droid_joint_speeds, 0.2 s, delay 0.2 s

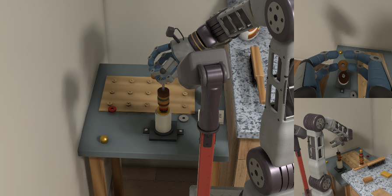R joints -23 0 129 68 59 -29, 608 344 246, -14 81 -57, 99 17 1, 10, tips 18 -17 128, 18 9 127, -18 19 131, -18 -19 132. Torso joints 299. Camera -563 249 1118, 77 7 -64, 8 -100 -2

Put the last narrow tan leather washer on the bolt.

[0.08, -0.02, 0.02, -0.04, 0.06, -0.03, 0.92, 0.000, 0.000, 0.000, 0.000, 0.000, 0.000, 0.000, 0.000, 0.000, 0.000, 0.000, 0.000, 0.000]
